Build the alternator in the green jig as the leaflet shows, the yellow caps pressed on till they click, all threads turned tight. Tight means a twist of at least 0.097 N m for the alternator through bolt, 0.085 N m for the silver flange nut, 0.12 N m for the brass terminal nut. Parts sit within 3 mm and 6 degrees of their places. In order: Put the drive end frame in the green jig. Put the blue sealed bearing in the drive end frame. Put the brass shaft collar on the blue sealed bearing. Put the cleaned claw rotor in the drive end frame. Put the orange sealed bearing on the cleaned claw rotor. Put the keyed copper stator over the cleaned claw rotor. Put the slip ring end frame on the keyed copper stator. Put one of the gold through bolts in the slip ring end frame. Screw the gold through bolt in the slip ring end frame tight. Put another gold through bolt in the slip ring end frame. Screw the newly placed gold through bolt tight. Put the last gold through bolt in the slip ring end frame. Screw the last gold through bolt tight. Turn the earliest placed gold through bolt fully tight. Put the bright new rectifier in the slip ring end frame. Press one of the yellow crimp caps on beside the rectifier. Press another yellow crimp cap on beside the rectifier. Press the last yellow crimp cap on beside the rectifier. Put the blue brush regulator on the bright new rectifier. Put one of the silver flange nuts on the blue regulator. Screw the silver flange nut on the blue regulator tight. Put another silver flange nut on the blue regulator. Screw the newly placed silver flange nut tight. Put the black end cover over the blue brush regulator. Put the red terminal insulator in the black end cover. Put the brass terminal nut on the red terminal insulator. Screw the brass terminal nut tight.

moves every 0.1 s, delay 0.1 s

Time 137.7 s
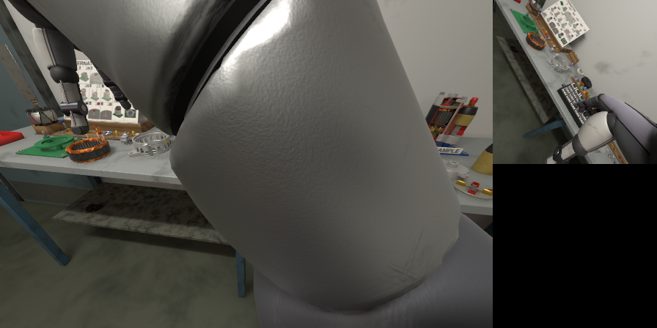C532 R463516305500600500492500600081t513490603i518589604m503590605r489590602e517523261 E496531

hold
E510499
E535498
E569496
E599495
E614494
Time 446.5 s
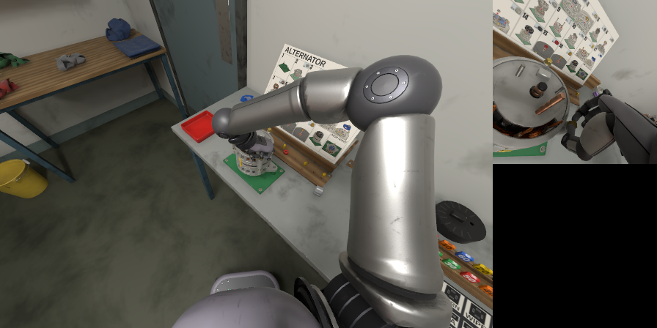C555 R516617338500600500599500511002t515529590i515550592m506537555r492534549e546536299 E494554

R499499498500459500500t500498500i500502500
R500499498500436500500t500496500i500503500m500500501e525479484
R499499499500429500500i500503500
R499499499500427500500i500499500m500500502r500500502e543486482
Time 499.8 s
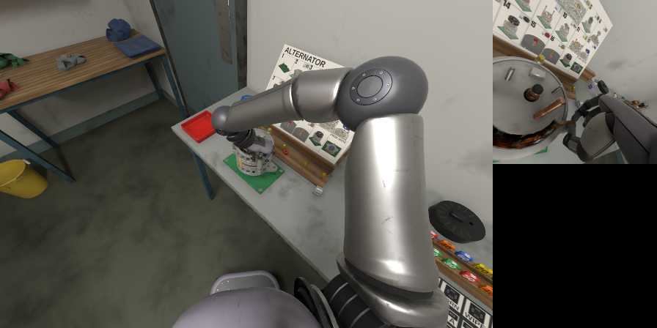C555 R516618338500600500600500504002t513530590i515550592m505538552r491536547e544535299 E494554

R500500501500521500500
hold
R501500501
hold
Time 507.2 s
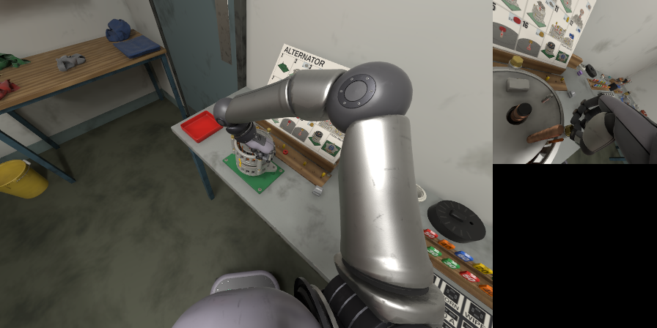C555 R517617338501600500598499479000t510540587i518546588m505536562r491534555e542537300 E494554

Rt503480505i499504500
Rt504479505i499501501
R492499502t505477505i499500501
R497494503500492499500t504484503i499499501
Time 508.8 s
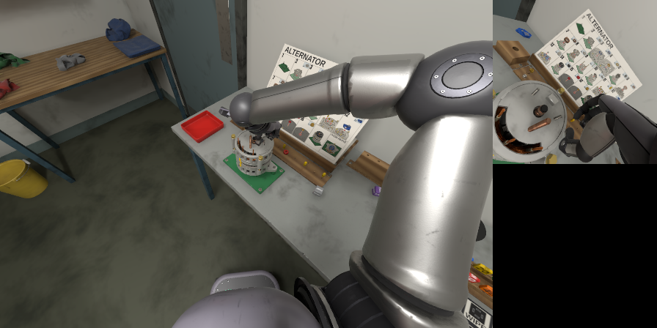C555 R519607348500600500568500573010t514523590i514555591m505536562r492534556e559529292 E494554

R503497513501460500500e535509492
R503498513501460500500e534512492
R503499513501460500500e533515493
R503499513500460499500e531517494
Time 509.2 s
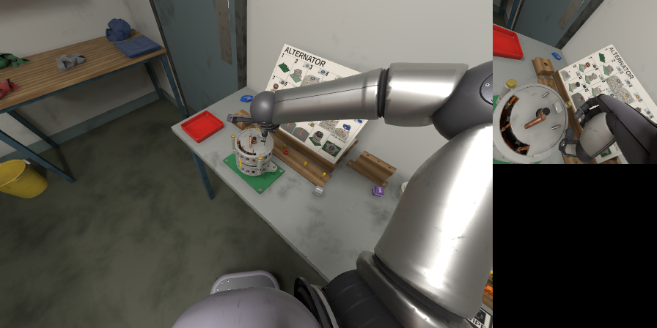C555 R520606353500600500530500595010t514523590i514556591m505536562r491534556e570531289 E494554

R503500513500460499500
R502500513500460500500
R503501513500460500500
R503502513500460500500
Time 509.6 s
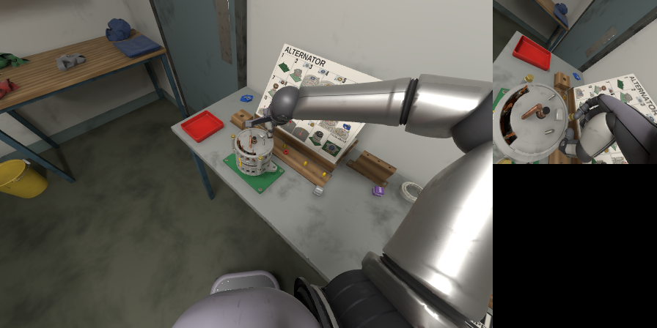C555 R521606357500600500485500599010t514523590i514556591m505536562r491534556e579537288 E494554

R503503514501459500500
R503505514501459500500
R503506514501459500500
R503507513501459500500
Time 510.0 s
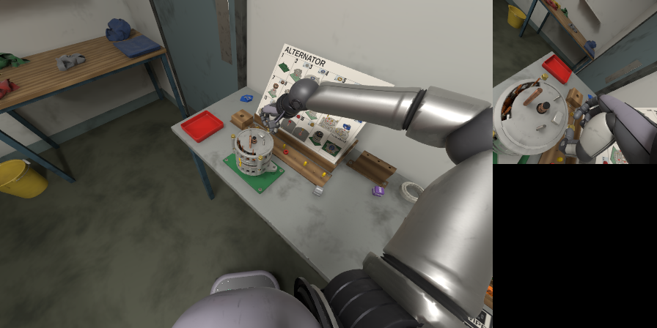C555 R522607362500600499444500583010t514523590i514556591m505536562r491534556e585545289 E494554

R503507513501459500500e496536519
R503509513501459500500e489534521
R502511513500459500500e481531522
R502517511500464500500e477528523
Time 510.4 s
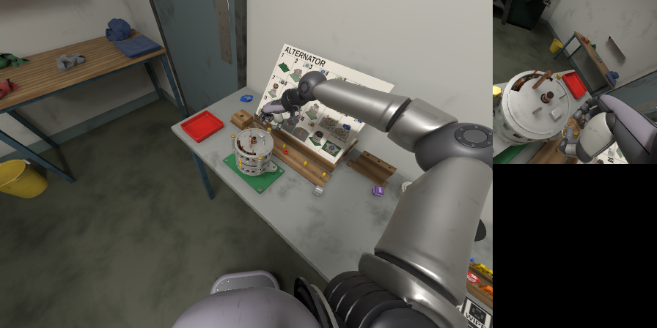C555 R524609366500600500414500550010t514523590i514556591m505536562r491534556e584557295 E494554

R501523509500470500500
R501521505501480500500
R500514502
hold
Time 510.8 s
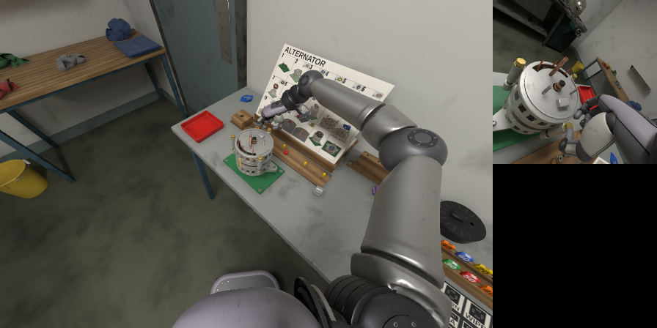C555 R525616370500600499401500517010t514523590i514556591m505536562r491534556e577565301 E494554

hold
hold
hold
hold
hold
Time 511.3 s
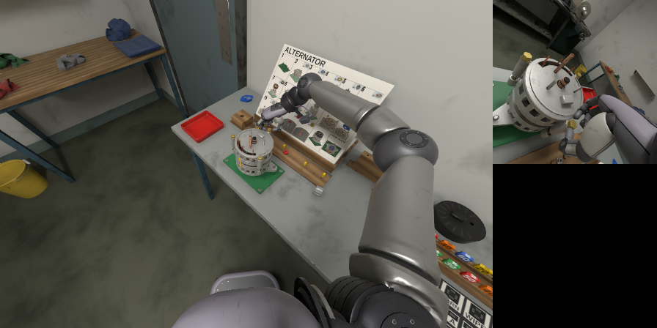C555 R525618370500600500401500513010t514523590i514556591m505536562r491534556e576566302 E494554

R498498498
hold
hold
hold
R499499500500494500500t500501500i500499500
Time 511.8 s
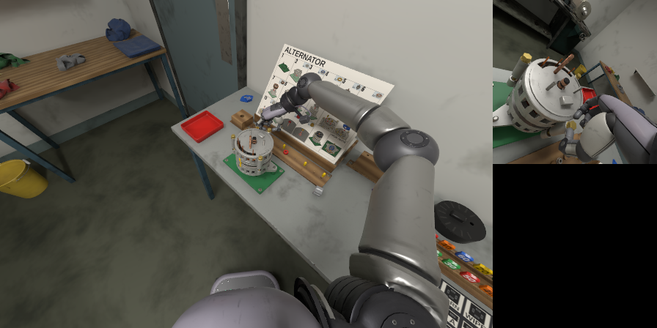C555 R524617370500600500401500513010t514523590i514556591m505536562r491534556e577566302 E494554

R499499500500490500500t500505499i501495498r500500499
R498499500500490500500t500503500i500497500r501500500
R499499500t500504501i500496501r501500500
R499499499500497500500t500502501i500497501r500500501
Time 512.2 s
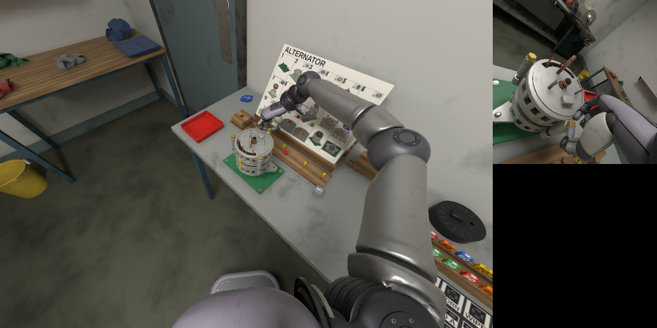C555 R524617370500600500400500505006t514526590i515552591m505536562r492534555e574567303 E494554

Rt500497500i501495500r499500500
Rt500497500i501495500
Rt501503498i501496498
Rt502518491i503485489m500500498r500500498
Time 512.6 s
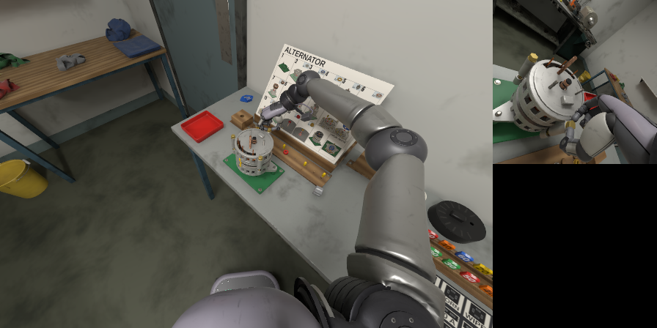C555 R524617370500600500400500503005t514524590i516548592m505536562r491534556e574567303 E494554

Rt504529480i506477477m500500497
Rt505532475i507474472r500500497
R499499499500501499500m500500497
R499499499500508500500t506532473i508471470m500500497r500500498
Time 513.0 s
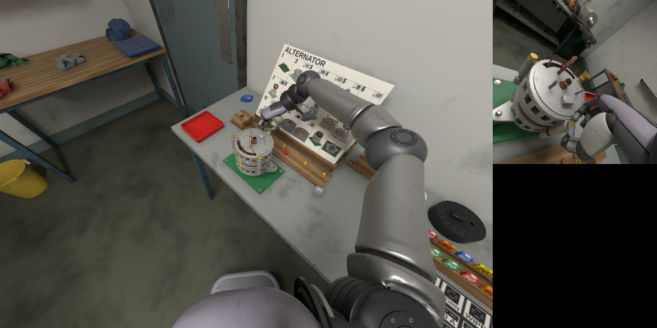C555 R524617370500600500400500503002t515528590i516549592m506536559r491534553e574567304 E494554

R498500499500515500500r500500498
R498500499500520500500i508470469m500500497r500500498
R498500499500522500500
R498500499500523500500m500500497r500501498
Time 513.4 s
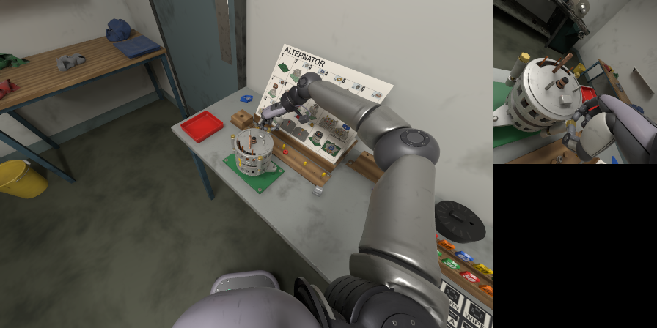C555 R524617370500600500402500519001t514529590i515550592m506536556r491534551e576566302 E494554

R498500499500524500500
R497500499501524500500
R497500499501524500500m500501499r500501498e510489491
R497500499500523500500
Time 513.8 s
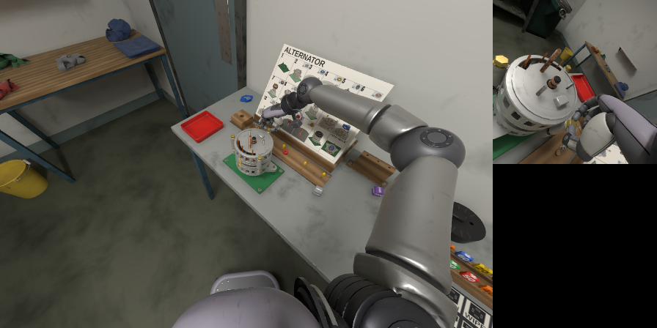C555 R524617370500600500410500544001t514529590i515550592m506536554r491535549e581562299 E494554

R497500500500523500500
R497500500500524500500
R497500500500524500500
R497500500500524500500
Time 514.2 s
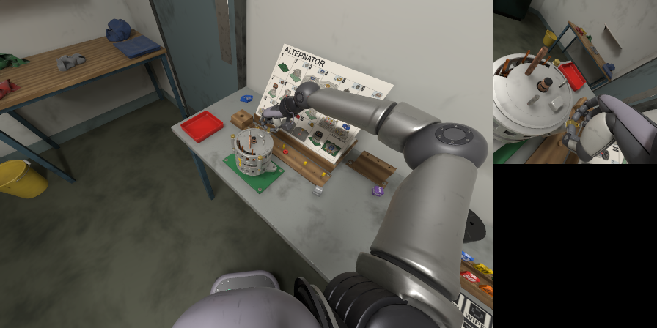C555 R524617370500600500424500566002t514529590i515550592m506537553r491536547e582558297 E494554

R497500500500523500500
R497500500500524500500e490477497
R497500500500524500500
R497500500500524500500
